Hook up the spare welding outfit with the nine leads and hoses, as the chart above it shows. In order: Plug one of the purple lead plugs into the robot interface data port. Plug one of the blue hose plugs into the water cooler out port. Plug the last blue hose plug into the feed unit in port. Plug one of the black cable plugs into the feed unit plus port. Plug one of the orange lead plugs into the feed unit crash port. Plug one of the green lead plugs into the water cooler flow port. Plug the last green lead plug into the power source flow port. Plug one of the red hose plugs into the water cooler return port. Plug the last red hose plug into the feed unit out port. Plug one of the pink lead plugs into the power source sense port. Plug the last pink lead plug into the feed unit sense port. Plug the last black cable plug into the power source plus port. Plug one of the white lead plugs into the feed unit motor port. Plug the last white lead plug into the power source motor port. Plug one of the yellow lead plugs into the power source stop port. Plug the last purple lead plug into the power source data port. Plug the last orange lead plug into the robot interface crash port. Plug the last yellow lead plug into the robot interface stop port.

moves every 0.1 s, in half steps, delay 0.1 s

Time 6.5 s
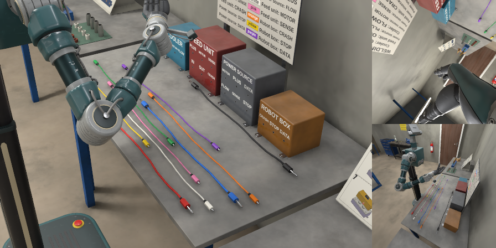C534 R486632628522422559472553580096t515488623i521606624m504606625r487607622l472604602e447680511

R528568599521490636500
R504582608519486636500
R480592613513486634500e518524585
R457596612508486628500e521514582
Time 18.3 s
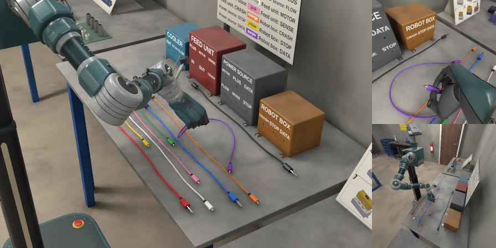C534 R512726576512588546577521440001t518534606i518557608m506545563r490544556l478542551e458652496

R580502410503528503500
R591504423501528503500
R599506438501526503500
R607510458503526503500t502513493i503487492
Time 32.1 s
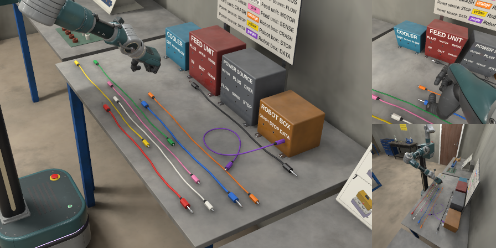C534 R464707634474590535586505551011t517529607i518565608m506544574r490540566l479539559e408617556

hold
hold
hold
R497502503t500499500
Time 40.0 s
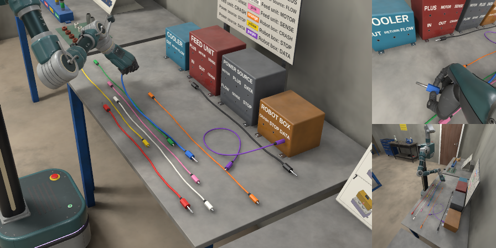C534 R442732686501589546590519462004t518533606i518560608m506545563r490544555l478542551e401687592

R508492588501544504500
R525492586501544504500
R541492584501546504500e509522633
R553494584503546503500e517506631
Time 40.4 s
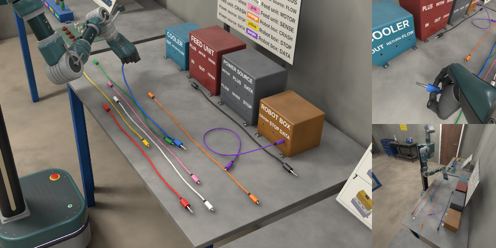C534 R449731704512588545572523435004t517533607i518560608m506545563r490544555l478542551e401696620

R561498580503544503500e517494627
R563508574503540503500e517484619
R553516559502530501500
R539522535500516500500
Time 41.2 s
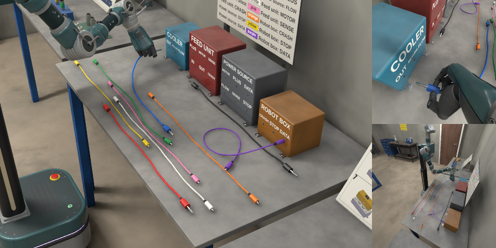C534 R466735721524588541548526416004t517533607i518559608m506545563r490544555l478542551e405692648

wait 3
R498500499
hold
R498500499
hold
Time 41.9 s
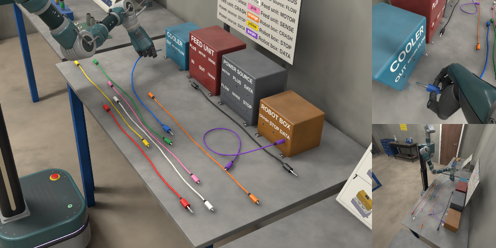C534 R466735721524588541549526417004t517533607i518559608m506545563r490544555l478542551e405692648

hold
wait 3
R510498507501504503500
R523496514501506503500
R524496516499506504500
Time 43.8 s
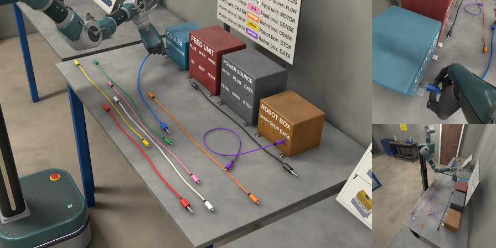C534 R475735726522589540546527415004t518533606i518559608m506545563r490544555l478542551e410687657

R500498500
hold
R501498503499502504500
R505498506496502507500
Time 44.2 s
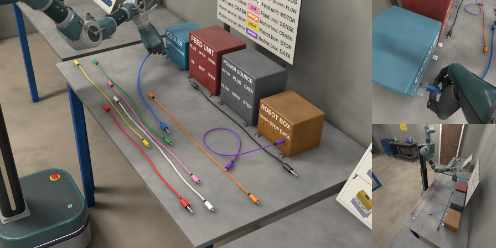C534 R475735726521589540546527415004t518533606i519559608m506545563r490544555l478542551e410686657

R506496508496502505500
R508496509
R510496509501502498500
R508498509
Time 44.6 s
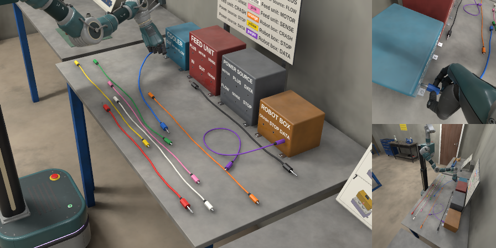C534 R476735727519590538544527414004t518534606i518559608m506545563r490544555l478542551e411684660

R506500508500502500500
R508500507
R512498508t504522487
R514498509500502500500
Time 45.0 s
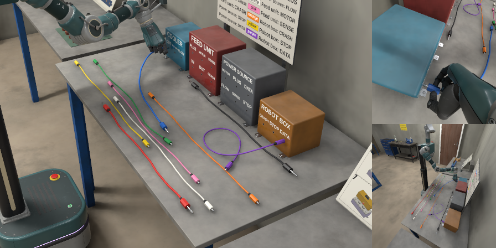C534 R477735728520590538543527414003t517534606i518560608m506545563r490544555l478542551e412683662

R514496509
R515494511501502498500
R515494513t504522485i505477483e516484509
R512496514e518482508
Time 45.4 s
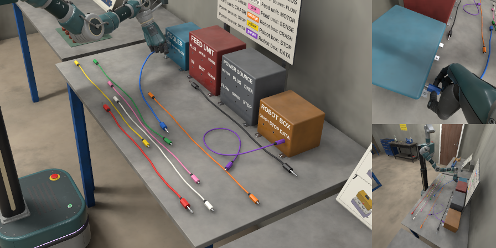C534 R478735729520590538542527413004t517534606i518560608m506545563r490544555l478542551e413682663

R509496511e515484507
R508498509e512484508
R508498509
R510498507
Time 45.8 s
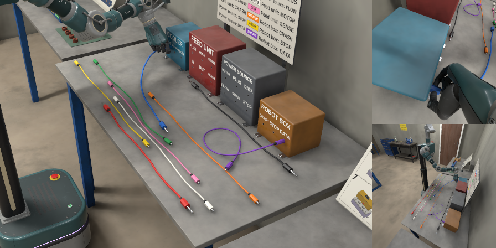C534 R480735729520590538542527413003t516534606i518560608m506545563r490544555l478542551e415680663

R512498508
R514496509
hold
R512496510
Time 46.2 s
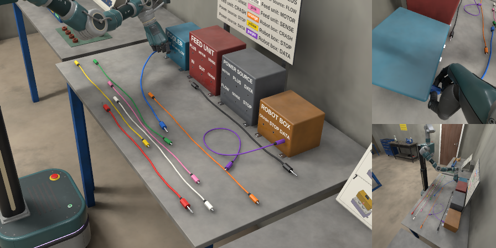C534 R480735730520590538542527413003t516534606i518560608m506545563r490544555l478542551e415679664

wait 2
R505498506t503512494i503486493
R499500502t501500500i500499500
R500500500t499499500i499501500
R500496500t499498500i498502500
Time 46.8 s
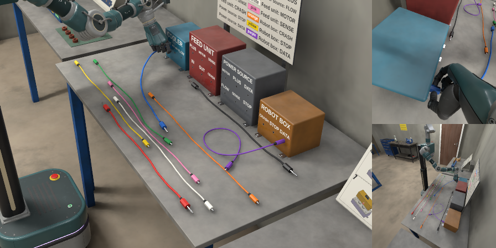C534 R480735729521590538542527413004t516534606i519561609m506545563r490544555l478542551e415680663

R495478494t500497500i499502500
R488458479498502499500t501497500i500502500
R480456443498512499500t500494500i499506499m500499504r500498504l500498503
R479470407497524497500t501495500m500498507l500499503
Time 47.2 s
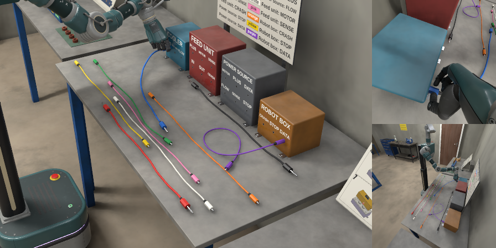C534 R479731728521590538542527413008t515531606i518563609m506545563r490544555l478542551e416681660

R484486386495532496500m500499509r500498507l501498506e494532425
R491496382495536496500i500501500r500500504l501499503e494526427
R500500380495538496500m500501504r500500504e493520435
R502500381492540498500m500500502l500500502e491514441
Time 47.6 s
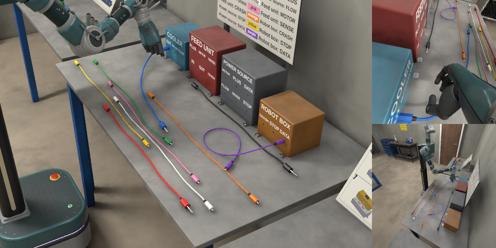C534 R476726705530590530523524406015t516526606i517568608m506543572r490541562l478540556e414688644

R504500382492540498500t501500501m500500502r500500502e494510446
R506498387492540498500r500500502e486512458
R507498404492536498500t501500500l500500502e456528499
R504500422494530500500r500499501e441532528
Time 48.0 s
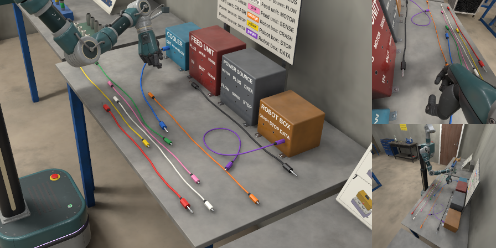C534 R478726680538591516495520402015t517526607i517568608m506543574r490541564l478540558e411691632

R499502429494528500500e448526532
R504500415492532500500r500499501l501499501e460516527
R505500397490538499500e471510525
R506500387490542499500e483504520
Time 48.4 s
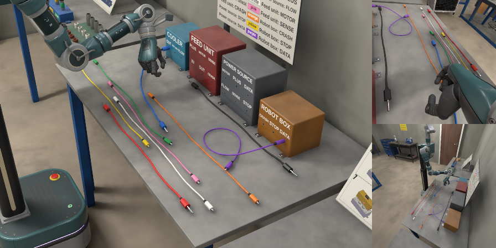C534 R479726658540591502470515406015t517526606i517568608m506543574r490540566l479539560e399697639

R507500385491542501500e498500514
R507500385491542501500e511496504
R509500383491540501500e521492494
R508504381491538501500e526488489
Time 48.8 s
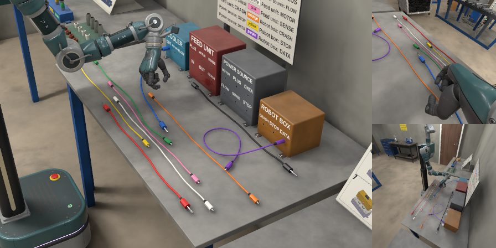C534 R480727636538592486445510417015t517526606i517568608m506543574r490540566l479539560e399697640

R508510383491536501500e531486481
R504520394492532504500e532488470
R500532406495526503500e529488467
R499538437496518501500e522490477
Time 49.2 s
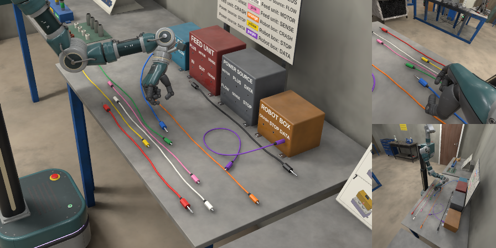C534 R482731608529591471424504436015t517526606i517568608m506543574r490540566l479539560e405694634

R498538472497510501500
R497526495
hold
hold
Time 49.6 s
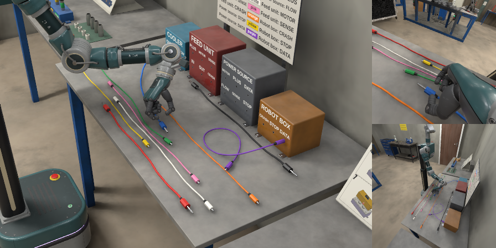C534 R482738601526591468420502441015t517526606i517568608m506543574r490540566l479539560e407694633

hold
R497500501
R498504499
R499514496
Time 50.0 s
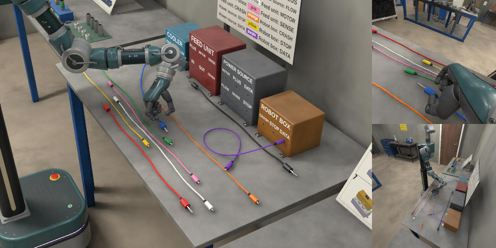C534 R482738601526591468420502441015t517526606i517568608m506543574r490540566l479539560e407694633

R499524491498500499500
R497528495
R497526497
R497520501
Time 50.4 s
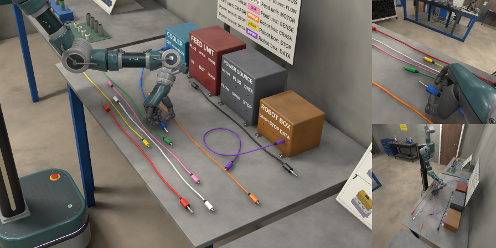C534 R482743600526591468420502441015t517526606i517568608m506543574r490540566l479539560e407693632

R497512501
R497504501
hold
hold
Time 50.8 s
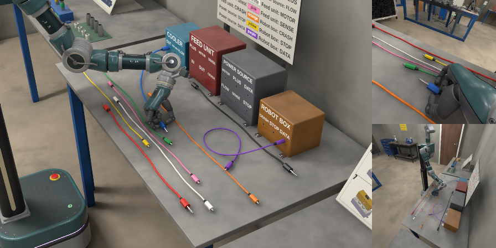C534 R482746600526591468420502441015t517526606i517568608m506543574r490540566l479539560e408693632

Rt500504500i500496500
Rt500505500i500495500
Ri501495500
Ri501495500
Ri501495500
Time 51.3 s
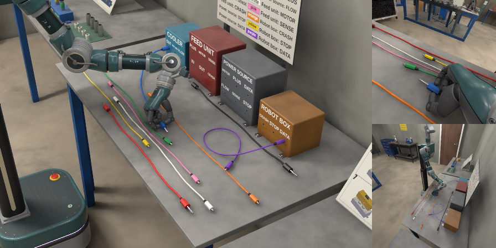C534 R482746600526591468420502441008t517531606i518563608m506543574r490540566l479539560e407693632

Rt500501500i500495500
Rt501504498i501494497m500500499r500500499l500500499
Rt502514493i503487491m500500497r500500497l500500498
Rt503522487i505480485l501500497
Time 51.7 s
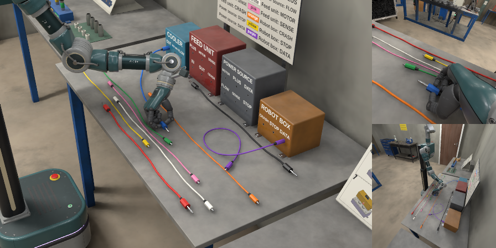C534 R482746600526591468420502441006t518531606i518560608m507543574r490540566l479539559e407693632

Ri504480485m500500497r500500497
Rt504523487i503477484m500500497r500500497l501500497
Rm500500497
Rm500500497r499500497l500500497
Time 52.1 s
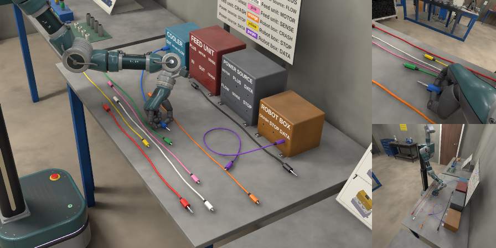C534 R482746600526591468420502441003t517533605i518560608m507543570r491540562l480539556e407693632

Rm500500497r499500497
hold
R498496499m500500497r500501497l500501498
R498484499
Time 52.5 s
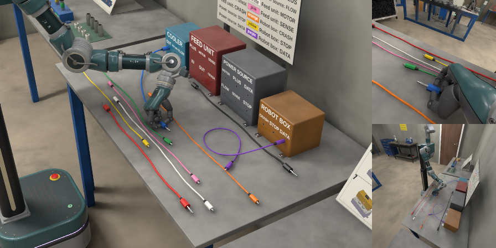C534 R482746600526591468420502441003t517534606i518560608m507543566r490540559l479539554e407693632

R493470508501498498500
R482458532503488499500m500501498r500501499l500501499
R471456558503476497500
R460462580506464495500
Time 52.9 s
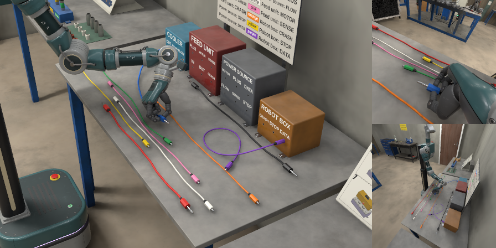C534 R480739605529591471423504436003t517534606i518560608m507544564r490541557l478540552e404695633

R455472591508456496500m500501499r500501499l500501499e422530507
R455478591508452496500e427526500
R458482585507452498500e433520500
R462484582509454499500r499501500e440514498
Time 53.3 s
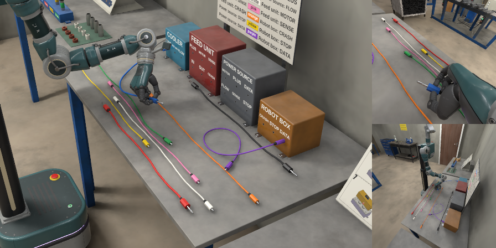C534 R472733624539591486448509415004t517534606i518560608m507545562r490542556l478542551e388701635

R464484581509454499500
R467484580509454499500
R473486580508452500500
R484488583510452501500
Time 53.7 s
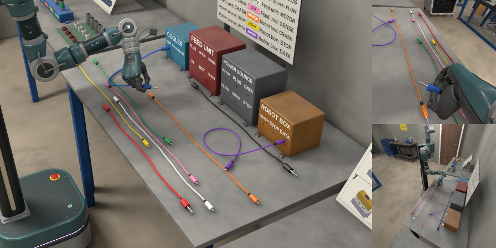C534 R465729644541591508484515402004t517534606i518560608m507545562r490543556l478542551e374704635

R501490584510454501500e500500494
R521494580508454502500
R542498574508452502500e545494491
R561502567510452503500e575488469
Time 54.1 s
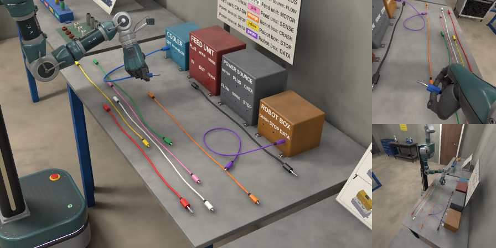C534 R469728662533591526518521404004t517534606i518560608m507545562r490543556l478542551e378703634

R574508559507454504500e599478452
R580516552507456504500e604470455
R574524546507464504500e581470482
R552528533504478501500e549480505
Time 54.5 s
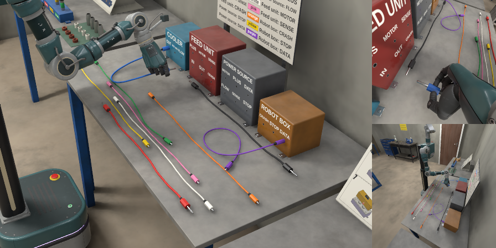C534 R483731673522590538544526414004t517534606i518560608m507545562r490543556l478542551e394700627

R529524520
R510514507
R502502501502500501500
hold
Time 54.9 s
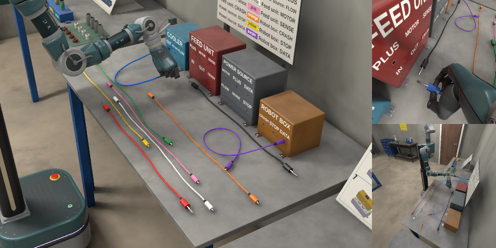C534 R489735677519590540549526417004t517534606i518560608m507545562r490543556l478542551e400697629

hold
hold
R514498509
R530498518498498499500
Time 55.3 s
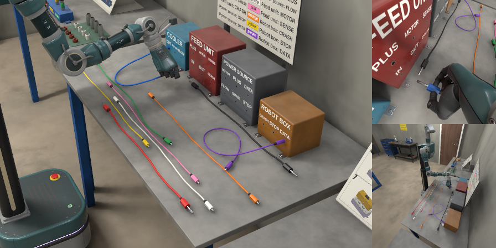C534 R490735677518590540549527417004t517534606i518560608m507545562r490543556l478542551e401696629

R535496522498496499500
R526496517
R512496510500498500500
hold
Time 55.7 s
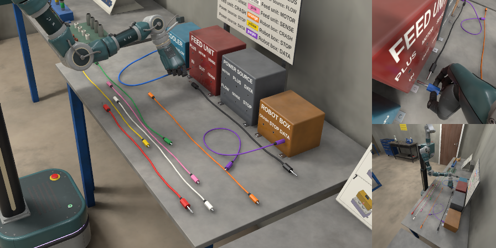C534 R496735681517590540551527418004t517534606i518560608m507545562r490543556l478542551e406694633

R498498499
hold
R499498502
R505498506
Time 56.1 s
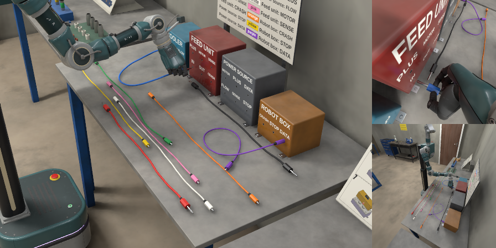C534 R497735681517590540551527418004t517534606i518560608m507545562r490543556l478542551e406694633

R512498508499498502500
R514500509
R513498511
hold
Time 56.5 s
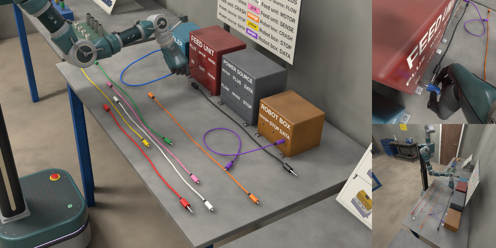C534 R499735682516590540552527419004t517534606i518560608m507545562r490543556l478542551e409692635

R502498501
hold
hold
R501498503499502502500t505522487i506477482
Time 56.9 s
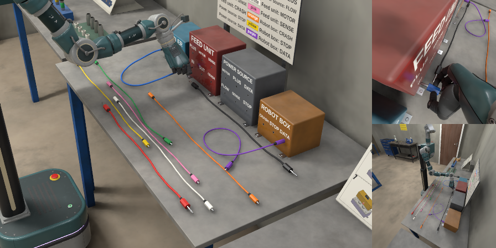C534 R500735683516590540552527419004t517534606i518560608m507545562r490543556l478542551e409692636

R505498506499504504500
R506496508497506501500e518488508
R508496507e521488500
R510496507500502500500e519488500
